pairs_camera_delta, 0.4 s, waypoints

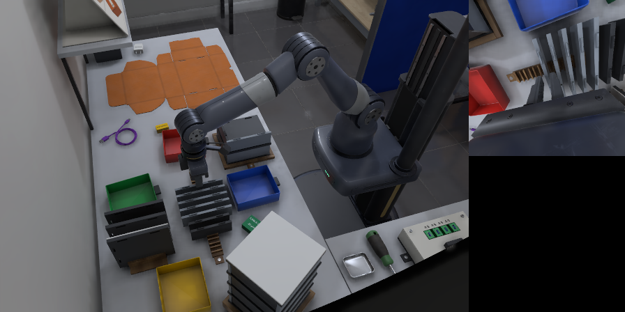R -107 71 1125, 1 65 76, 28 72 -63, 16. Base. Camera 969, -1 -66 -76

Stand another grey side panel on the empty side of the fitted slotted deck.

position x=+0 y=+22 z=+26 rotation rx=+0.0 ry=-0.1 rz=-0.1
